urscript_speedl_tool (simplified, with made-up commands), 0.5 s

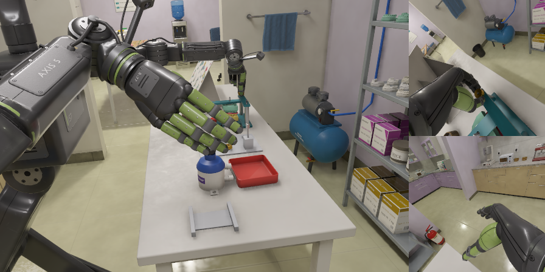R 8 168 444, 70 66 27, 36 0 -93, 96, tips 15 -12 123, 21 106 124, 4 106 125, -13 107 122, -28 104 102. L 138 377 1294, 0 100 1, -22 1 -97, 18, tips 18 -30 124, 20 -64 125, 4 -62 126, -10 -41 72, -22 -40 65. Base. Camera 497, -2 41 91, 100 6 0

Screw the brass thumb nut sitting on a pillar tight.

right: speedl(in_tool([0.000, 0.000, 0.000, 0.00, 0.00, 0.00]), a=5)
right: rq_move(0)
right: set_thumb([0.000, 0.000, 0.000])
right: set_index([0.000, 0.000, 0.000])
right: set_middle([0.000, 0.000, 0.000])
right: set_ring([0.000, 0.000, 0.000])
right: set_little([0.000, 0.000, 0.000])
left: speedl(in_tool([0.000, 0.000, 0.000, 0.00, 0.00, 0.00]), a=5)
left: rq_move(248)
left: set_thumb([-0.006, -0.007, -0.003])
left: set_index([0.006, 0.004, 0.000])
left: set_middle([0.009, -0.006, -0.001])
left: set_ring([0.000, 0.000, 0.000])
left: set_little([0.000, 0.000, 0.000])
set_base([0.000, 0.000, 0.000])
